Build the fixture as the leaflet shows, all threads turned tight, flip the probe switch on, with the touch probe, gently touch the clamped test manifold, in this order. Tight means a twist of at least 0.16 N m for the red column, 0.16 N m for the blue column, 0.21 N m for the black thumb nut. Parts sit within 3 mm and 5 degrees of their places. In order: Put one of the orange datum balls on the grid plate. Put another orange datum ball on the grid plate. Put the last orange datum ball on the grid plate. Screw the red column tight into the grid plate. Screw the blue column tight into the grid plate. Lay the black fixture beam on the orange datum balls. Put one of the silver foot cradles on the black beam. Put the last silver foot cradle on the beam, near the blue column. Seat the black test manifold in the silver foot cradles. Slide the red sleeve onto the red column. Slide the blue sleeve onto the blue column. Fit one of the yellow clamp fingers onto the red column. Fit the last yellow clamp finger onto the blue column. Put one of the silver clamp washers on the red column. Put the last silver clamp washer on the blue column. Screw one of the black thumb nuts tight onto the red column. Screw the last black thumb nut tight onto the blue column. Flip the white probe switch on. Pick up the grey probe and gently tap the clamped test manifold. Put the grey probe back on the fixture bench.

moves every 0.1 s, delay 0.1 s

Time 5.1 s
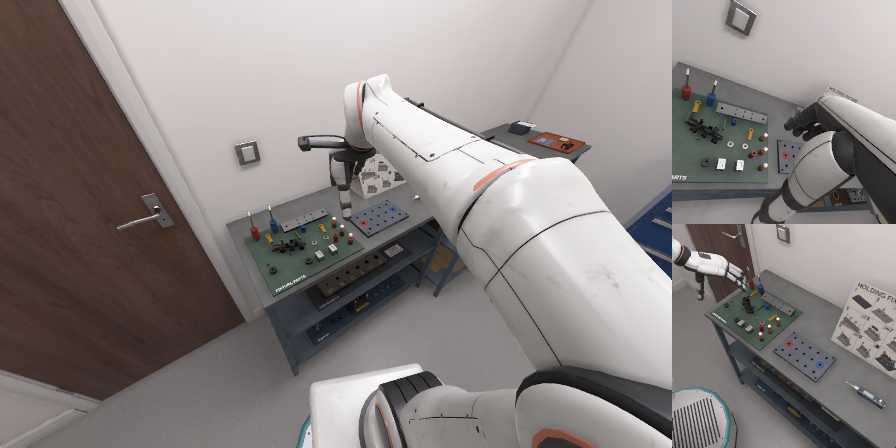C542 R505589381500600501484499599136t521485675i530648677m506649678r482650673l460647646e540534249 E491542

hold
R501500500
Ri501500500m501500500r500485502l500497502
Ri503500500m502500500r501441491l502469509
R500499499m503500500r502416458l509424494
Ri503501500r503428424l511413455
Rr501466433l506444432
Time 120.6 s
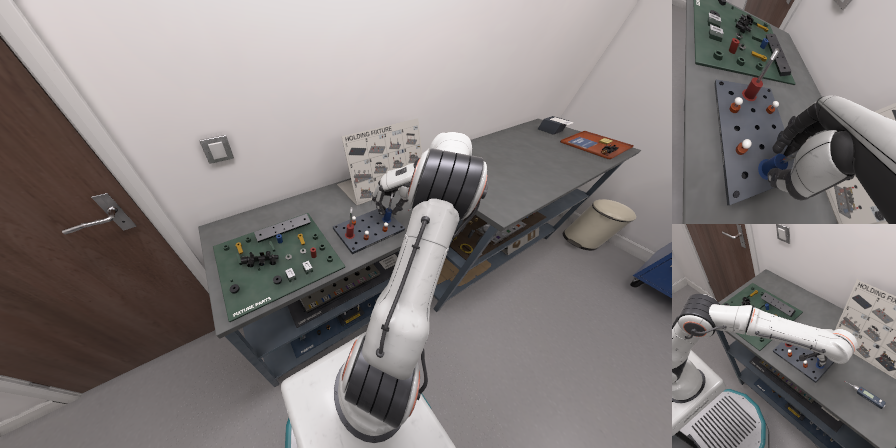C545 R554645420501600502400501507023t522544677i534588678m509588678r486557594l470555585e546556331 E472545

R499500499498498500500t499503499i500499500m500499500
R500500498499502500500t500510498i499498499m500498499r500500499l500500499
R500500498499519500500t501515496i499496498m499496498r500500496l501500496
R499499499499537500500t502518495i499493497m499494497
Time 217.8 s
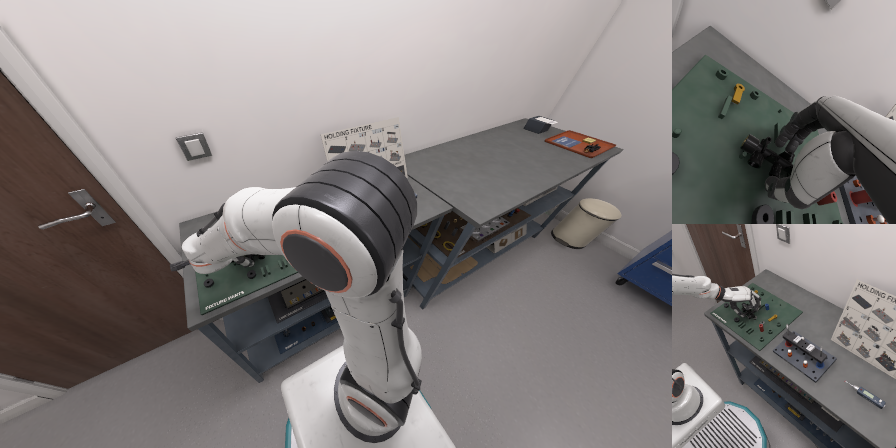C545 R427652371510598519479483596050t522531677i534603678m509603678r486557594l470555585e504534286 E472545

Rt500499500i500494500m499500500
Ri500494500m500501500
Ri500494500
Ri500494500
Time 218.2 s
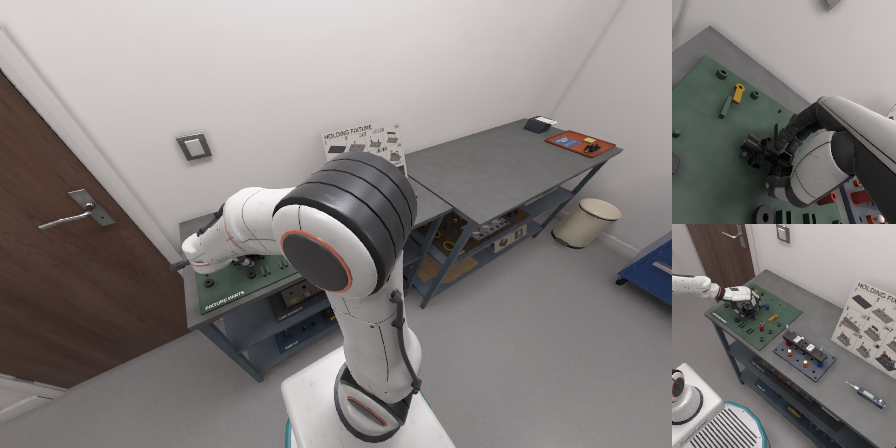C545 R427652371510598519479483596045t522532677i534595678m509601678r486557594l470555585e504534286 E472545

Ri500494500
Ri500494500
Ri500494500
Ri500494500
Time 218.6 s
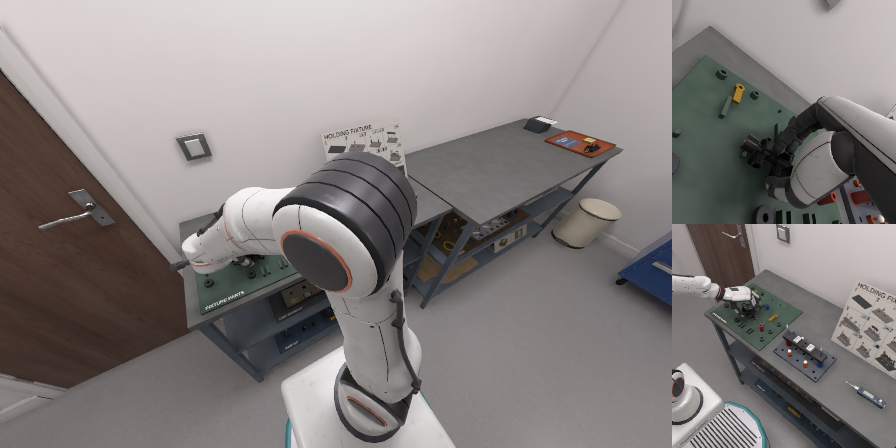C545 R427652371510598519479483596042t522531677i534588678m509602678r486557594l470555585e504534286 E472545

Ri500494500
Rt500503500i500498500m500499500
Rt500507499i499498499m500497499r500500498l500500498
Ri499499499r500500496l500500496
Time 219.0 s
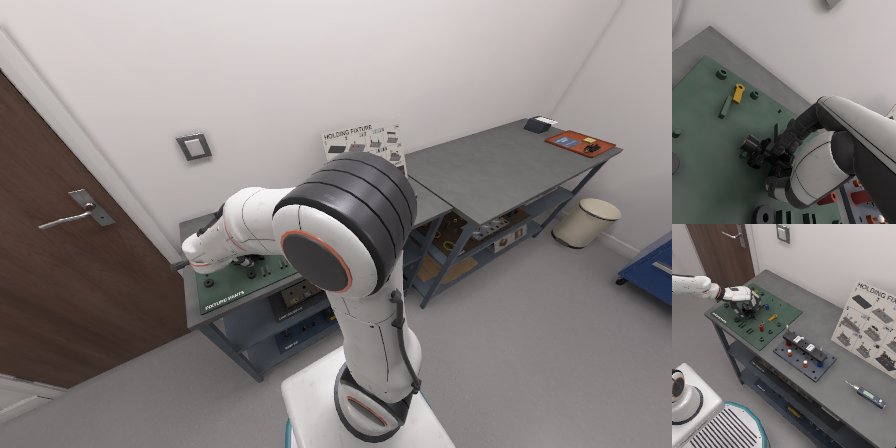C545 R427652371510598519479483596040t522531677i534583679m509601678r486557594l470555585e504534286 E472545

Rt500507499i499497499m500497500r500500496
Ri500496499m500497500r500500496l501501496
Rt500507499i500495498m500496499r500500496l501501496
Rr500500496
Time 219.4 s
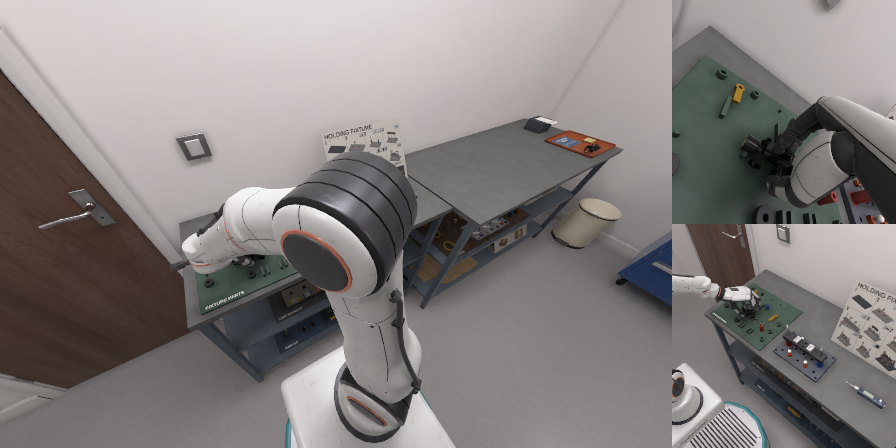C545 R427652371510598519479483596037t521533677i534583679m509600678r486557589l470556581e504534286 E472545

Rr500501496l500501497
Rt500508499i499496499l500501497
Rr499501497
Rt501509498r499501498l500501498
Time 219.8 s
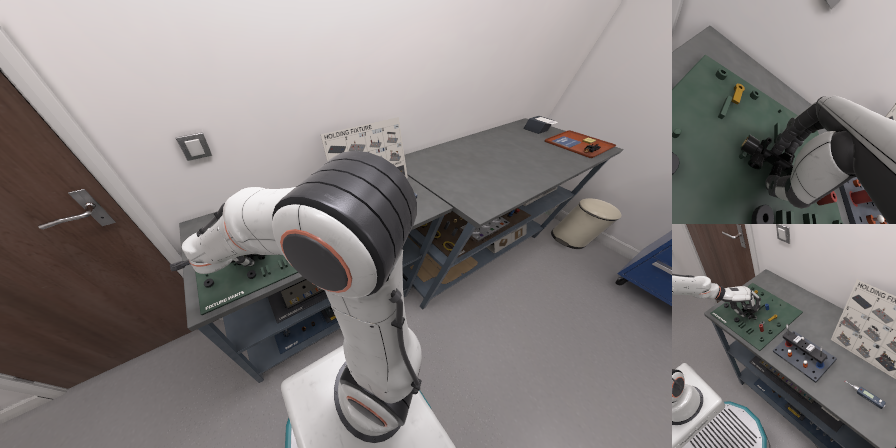C545 R427652371510598519479483596037t521533677i534583678m509599678r486557585l470557576e504534286 E472545

R501496500t501510498i499495498m500496499r499501497l500501498
R501493500i499494498r500502498l500501498
R501492500r500502498l500501498
R501492500m500495499r500502498
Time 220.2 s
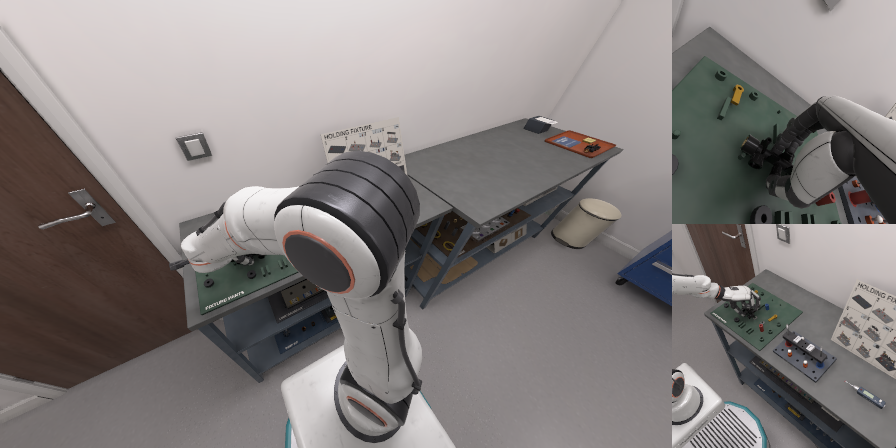C545 R427651371510598519479483596036t522534677i534583678m509600678r486559582l469559574e505533285 E472545

R501492500
R501493500
Rt501510498r500501499
R501498500t501512498i498494498m499494498
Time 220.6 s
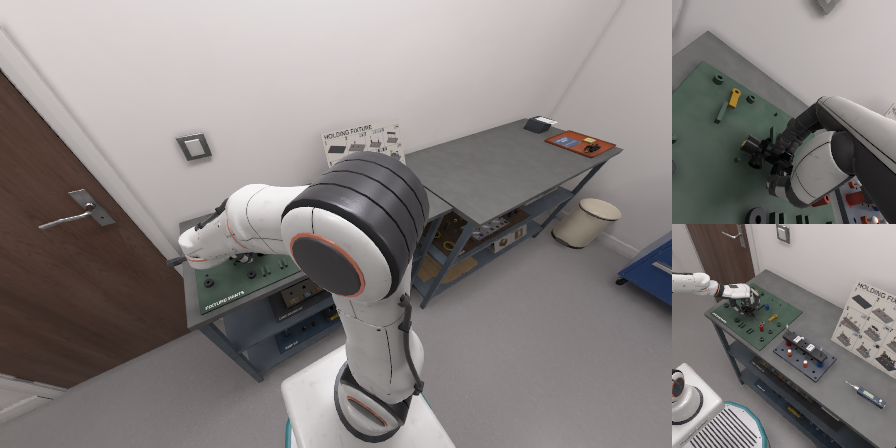C545 R427648371510598519479483596036t522534677i534583678m509600678r486560580l469559572e507533284 E472545

Rt501513498i498493498
hold
R501497500t501513497m500494498
R500486500
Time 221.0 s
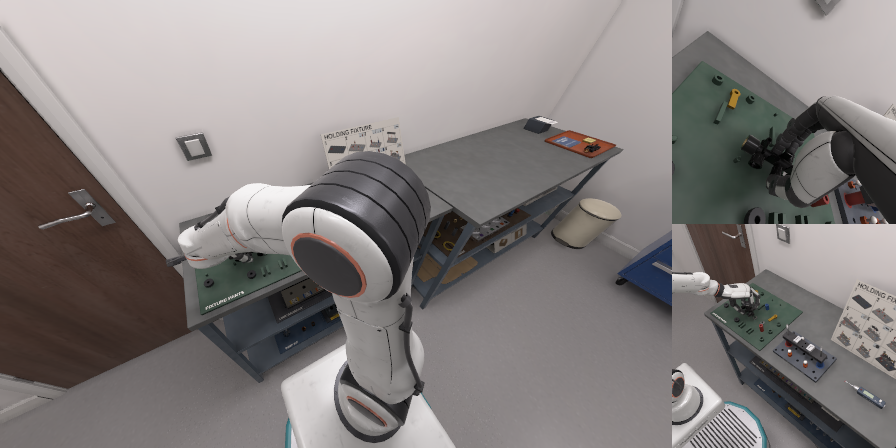C545 R427648371510598519479483596035t522534677i534583678m508599678r486561580l469559572e507533284 E472545

R500473500
R501462500
R501457500
R501456500
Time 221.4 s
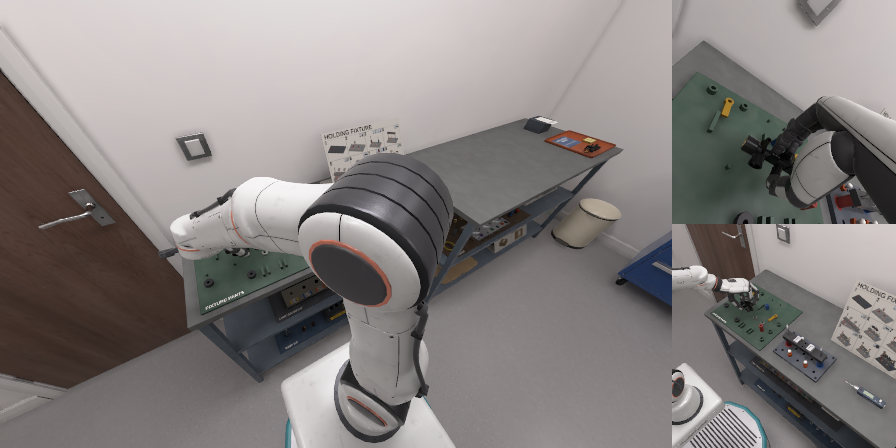C545 R427638372510598519479483596035t522534676i534583678m509599678r486561580l469559572e511532281 E472545

R502456501
R507456504499499500500
R514458507
R527468513499498500500
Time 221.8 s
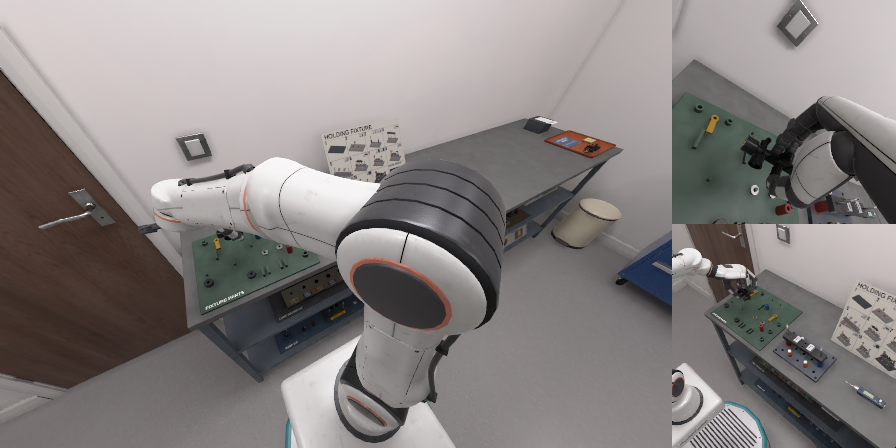C545 R429616373510598519478484596035t521534676i534583678m509599678r486561580l469559572e521531276 E472545

R538479519498497500500
R545489523497496501500
R548495524497496501500
R549499524498496501500
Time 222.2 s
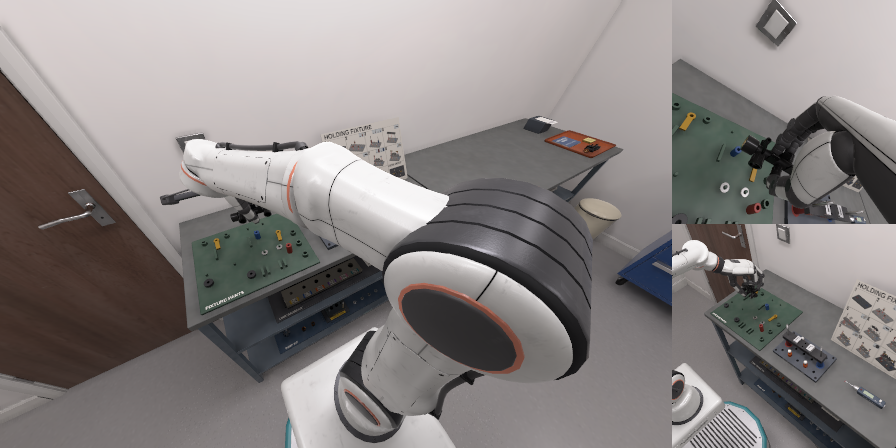C545 R443609380509598516474487596035t521534676i534583678m509599678r486561580l469559572e527531271 E472545

R548499523499496500500
R548499523498496500500
R548499524498497500500
R548499524499497500500
